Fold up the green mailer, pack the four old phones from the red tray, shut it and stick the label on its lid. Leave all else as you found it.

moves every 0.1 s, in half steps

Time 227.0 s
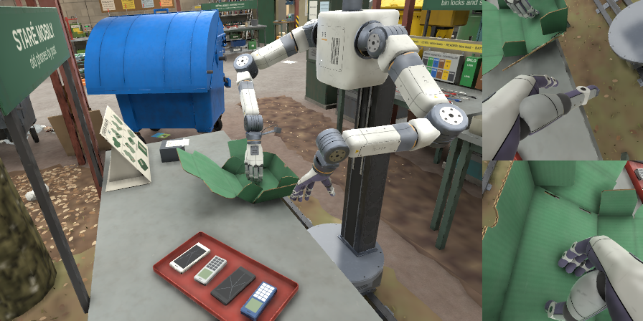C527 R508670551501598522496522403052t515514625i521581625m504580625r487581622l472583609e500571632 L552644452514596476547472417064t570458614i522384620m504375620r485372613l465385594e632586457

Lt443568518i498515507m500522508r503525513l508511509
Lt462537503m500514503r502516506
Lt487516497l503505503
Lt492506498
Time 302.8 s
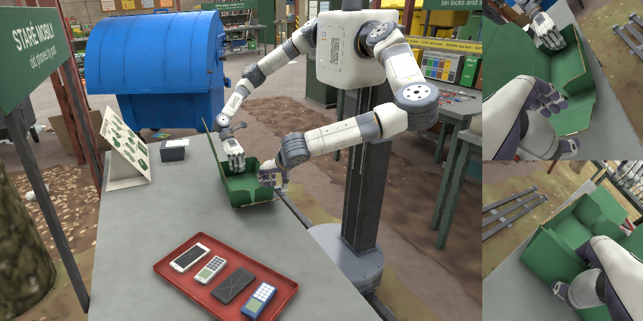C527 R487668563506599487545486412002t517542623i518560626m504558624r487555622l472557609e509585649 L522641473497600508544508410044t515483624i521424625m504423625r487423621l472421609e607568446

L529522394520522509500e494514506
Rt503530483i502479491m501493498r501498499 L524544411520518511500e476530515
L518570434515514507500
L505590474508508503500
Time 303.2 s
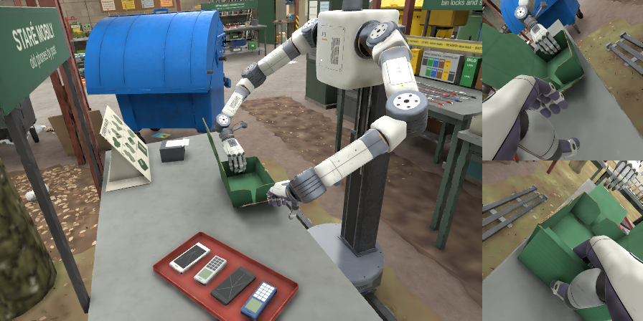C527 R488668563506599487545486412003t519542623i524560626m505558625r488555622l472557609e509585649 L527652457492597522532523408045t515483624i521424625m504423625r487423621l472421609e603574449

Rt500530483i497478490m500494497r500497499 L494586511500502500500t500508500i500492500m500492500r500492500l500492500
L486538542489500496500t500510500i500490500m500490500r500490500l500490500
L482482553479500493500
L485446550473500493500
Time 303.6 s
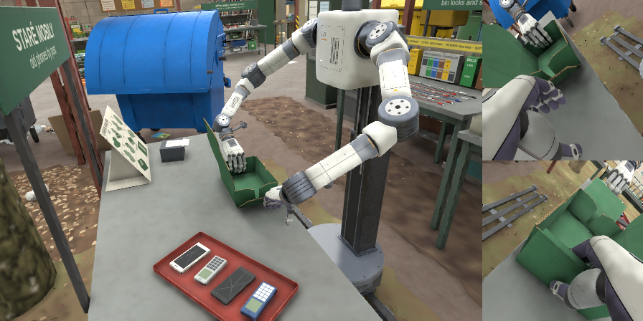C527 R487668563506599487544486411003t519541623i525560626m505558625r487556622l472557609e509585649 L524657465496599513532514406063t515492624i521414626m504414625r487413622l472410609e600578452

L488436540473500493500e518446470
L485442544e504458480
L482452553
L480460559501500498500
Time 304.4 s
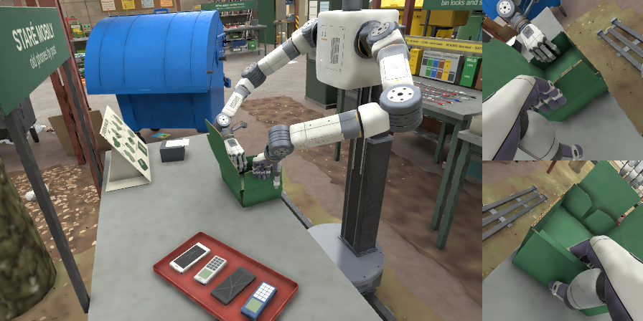C527 R487668563506599488544486411003t520540624i529558625m505558625r487556623l472557610e509585649 L516640488499600503533503406064t515493624i521414625m504414625r487413621l472411609e598569448

Rl501497499 L479498563
L487502540
L494502519
Rt498532482r501495498l503498499 L498502506
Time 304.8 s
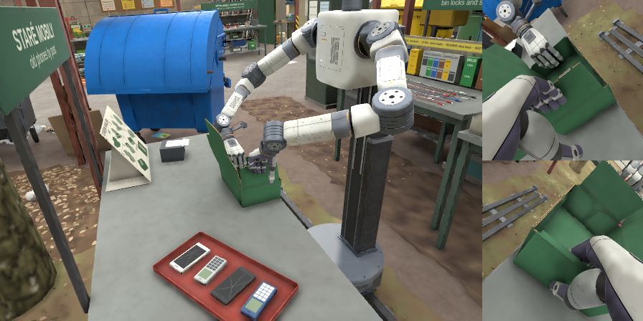C527 R487668563506599488545486412003t519540623i526559625m504558625r487557623l472557609e509585649 L514640495499600503533503406064t515493624i521414625m504414625r487413621l472411609e594571450

hold
L500500500
Lm501498500
Rt497532483i494477489l502499499 L501502509500498500500e499494497
L509508537500494500500
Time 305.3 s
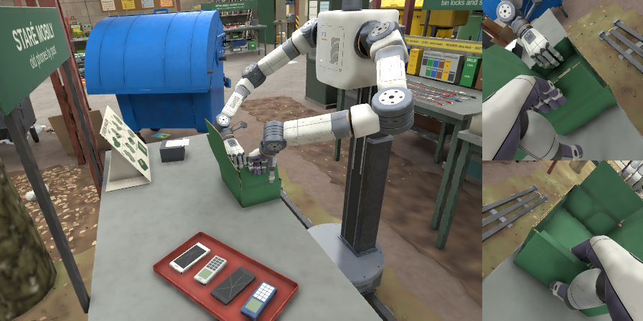C527 R487668563506599488545486412003t519540623i526559625m504558625r487557623l473557609e509585649 L513640496499600503533503406064t515493624i521414625m504414625r487413621l472411609e594571450

L509516560500492500500m500498499
Ri498479490r502494498l501500500 L499530565500494500500
L487544557
L484556541m500497500
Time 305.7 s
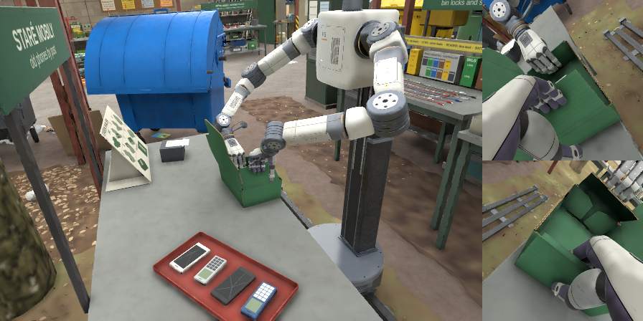C527 R488668564506599488545486412003t516540623i522558625m504558625r488557623l474559609e509585649 L513646508499600503537503407063t515493624i521416625m504413624r487413621l472411609e591575453

L488566523i500497500m500499501
L499572504i500496500m500501501
L505566491i500496500e497524516
Rt501533482l500499500 L506544487
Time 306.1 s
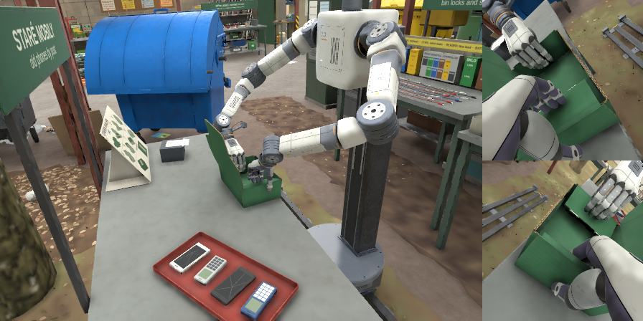C527 R488668563506599488545486412003t516540623i522558625m504558625r488557623l474559609e509585649 L512659511499600503537504407065t515493624i521413625m504413625r487413621l472411609e588581457

L501524490t500495500r500505500l500504500
L497512497
L496510501t500495500r500505500l500503500
L496510501t500496500r500505500l500504500
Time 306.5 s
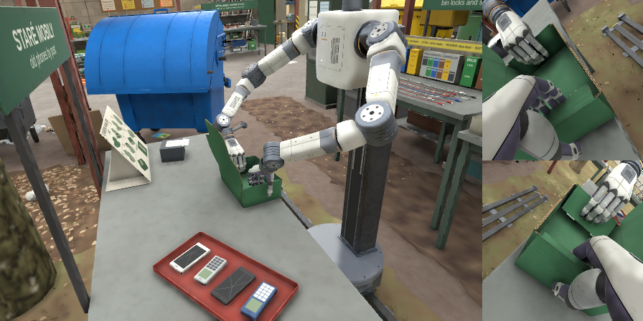C527 R488668563506599488545486412003t516540623i522559625m504559625r488557623l473559609e509585648 L512663510499600503537504407062t515489624i521412625m504413625r487417621l472415609e588583458

L494510500t500496500r500499500l500505500
L494510500t500496500r500499500
L496510499498500499500t500496500l500504500
L499510497496504499500t500497500l500504500
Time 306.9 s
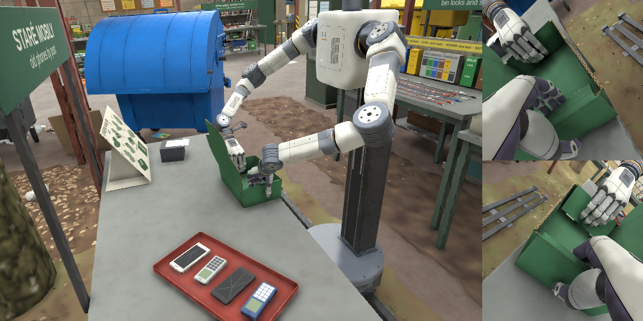C527 R488668563506599488545486412003t516540623i522559625m504559625r488557623l473559609e509585649 L511665510499600503537503407057t515485624i521412625m504413625r487417621l472420609e587584459

L499512496492506497500t500497500l500504500
Rt502533482r500493497l499498499 L500514494492508497500t500497500l500504500
L502514494492508497500t500497500l500504500
L504514495492508497500t499497500l500504500
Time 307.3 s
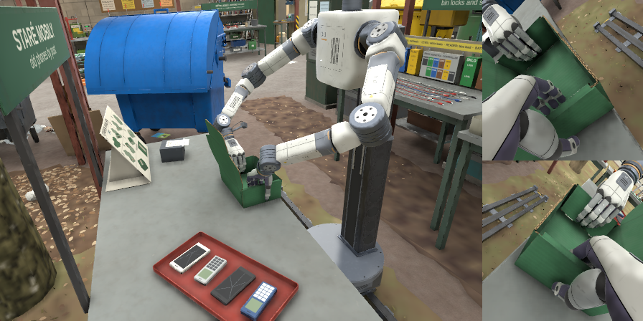C527 R488668563506599488545486412003t516540623i522559625m504559625r488557623l473558609e509585649 L511667509500600499533499405054t516481624i521412625m504413625r487417621l472425609e585584461

L504512495492508497500t499497500l500504500
L502508494494508498500t500497500l500505500
L502504494494510498500t500497500l500499500
L502502494496510499500t500497500
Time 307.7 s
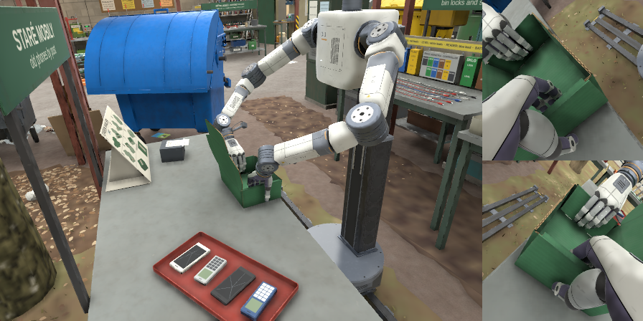C527 R488668563506599488545486412003t516540623i522559625m504559625r487557623l472558609e509585648 L512669508501600494526494404050t515478624i521411625m504413625r487417621l472429609e583584461

L502502494496510499500t500497500
L502500494496508499500t500497500i501500500
L503500497496508499500t500497500
Lt500497500i500501500
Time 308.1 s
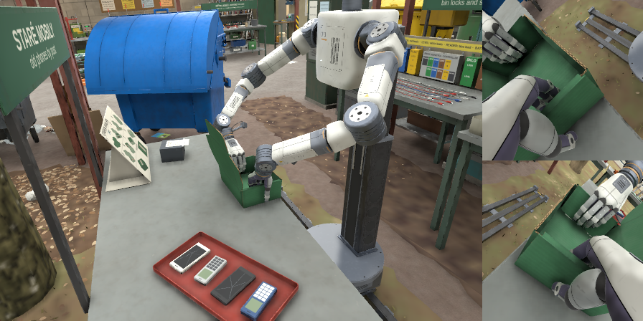C527 R488668563506599488545486412003t516540623i522559625m504559625r487557623l472558609e509585648 L512669507501600491519491402048t515474625i521410625m504413625r487417621l472427609e582583462

Lt500497500i500501500
Lt500497500
Rt503533481l501499500 Lt500497500
Lt500497500
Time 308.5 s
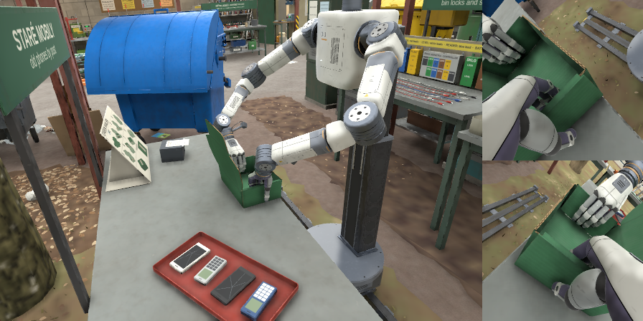C527 R488668563506599488545486412003t516540623i522559625m504559625r487557623l473559609e509585648 L512669507501600491519491402044t515471624i521410625m504413625r487417621l472427609e582583462

Lt500497500
hold
L501500498502500501500t500498500
L501500498506500502500
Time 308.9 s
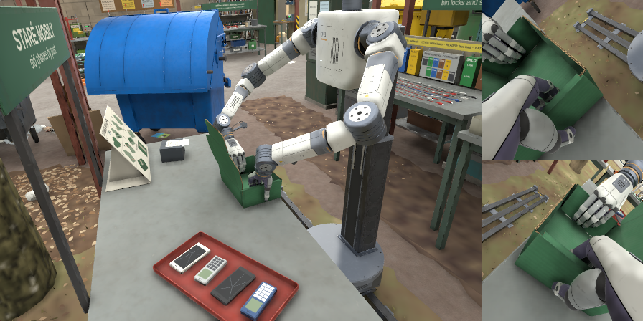C527 R488668563506599488545486412003t516541623i522559625m504559625r487558623l473559609e509585649 L512669507501600492519492402041t516467624i521409625m504413625r487417621l472427609e582583462

L501500498508500501500t499497500
L499500496508500501500
Rr501492497l499499500 L499500496510500501500t500497500
L501500498510500501500t500497500
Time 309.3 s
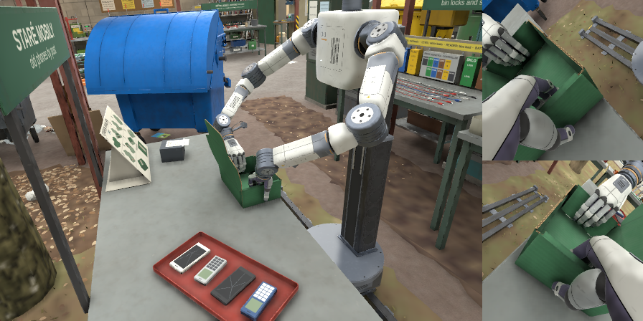C527 R488668563506599488545486412003t516541623i522559625m504559625r487557623l473559609e509585649 L512669507500600499519499402038t515464625i521409625m504413626r487417621l472427609e583585462

L501500498509502503500
L501500498509502503500t500497500
L501500496510500501500t500497500
L501498498510500501500t500497500
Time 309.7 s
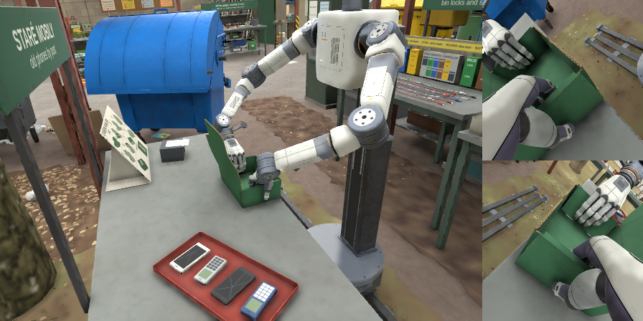C527 R488668563506599488545486412003t516541623i522559625m504559625r487557623l472559609e509585649 L512669507498600506519506402036t515462625i521409625m504412626r487417621l472427609e585586462

L501500498510500501500t500497500
L501500498510500501500t500499499i500502500l500494500
L501500498508500501500t502486494i500510500m500505499r500502500l500489500
L500500500506500502500t503474487i500517500m500508499r500504500
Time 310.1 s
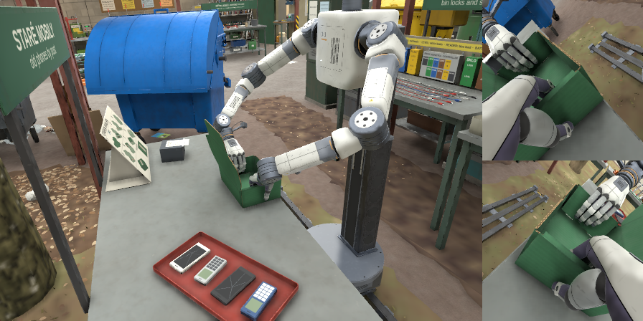C527 R488668563506599488545486412003t516541623i522559625m504559625r487557623l472559609e509585649 L513669506498599512518513403032t515459624i521411625m504413625r487417621l472421610e586588463

Lt504469483i500520499m500511498
Lt503474486m500506499r500499500l501500500
L498498506500500500500t502477488i499515498m500505499r500503500
Lt502478489i499516498
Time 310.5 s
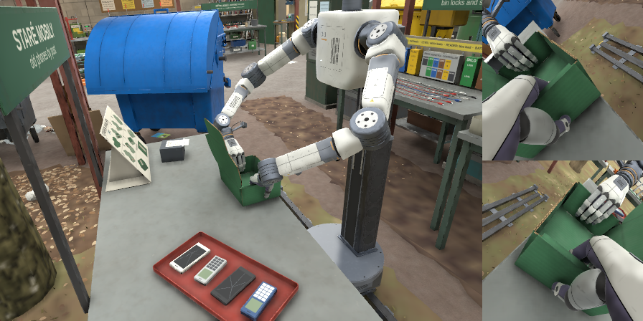C527 R487668564506599488545486412003t516540623i522558625m504558625r487557623l472559609e509585649 L513669506497599513519514403015t516450621i521419625m504421624r487421621l473416610e586588463

L498498506m500505500r500505500
Lt502477488i500516498m500505500
Lt503475487i500516497m500506499r500505499
Lt503474488i500516497
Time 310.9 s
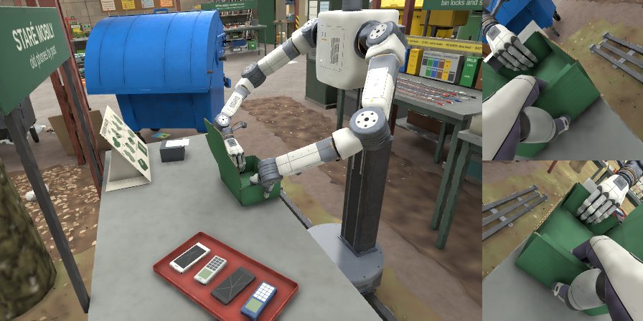C527 R487668564506599488545486412003t516540623i522558625m504558625r487557623l472558609e509585649 L513669506497599513519513403009t516449622i521423625m504425624r487426621l473417610e586588463

Rt504534481i498480491m501496498r501493497l501499500 Lt503474487m500505499
Lr500499501
Lt503474486m500502500r500498501
Ri496479490m500497499
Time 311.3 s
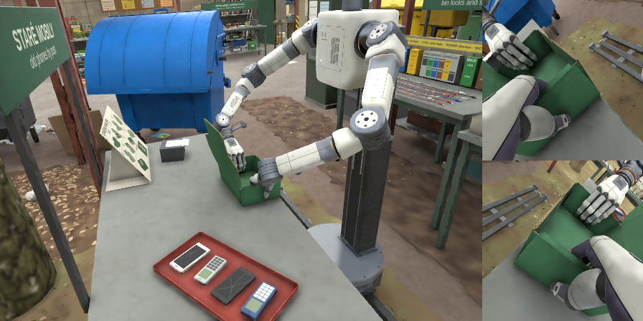C527 R487668564506599488545487411003t517540623i525558625m505558625r487557623l473558609e509585649 L513669505498599512519513403006t516447622i521425625m504428624r487426621l473417610e586588463

Lr500499500
Ri498480491 L497496508508502503500
Ri504486495m500492496 L498496506512502502500
Ri503485494 L498496506514502503500
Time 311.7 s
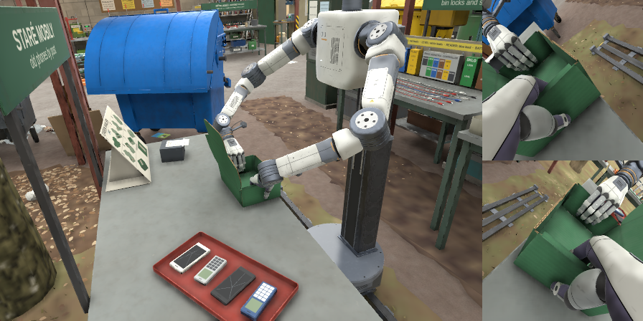C527 R487668564506599488545486412003t517540623i521558625m505558625r487557623l473558609e509585649 L513669505497599515519515403006t516448623i521426624m504428624r487425621l473417610e586588463

Ri498481491 L496494505516500503500t502474485r500501500
L498494506516500503500
Ri500482493r501493497 L500496506516502503500
Rt503534481i503484494l500499500 L500496506517502506500i500509499e498506506
